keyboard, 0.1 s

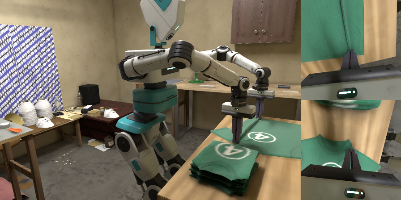R 371 418 859, 1 100 0, -76 0 65, 4. L 618 417 1145, 0 100 0, -76 0 65, 4. Base. Camera 1212, -1 24 97, 100 4 0

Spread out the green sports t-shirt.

R> r2 L> r1 z2
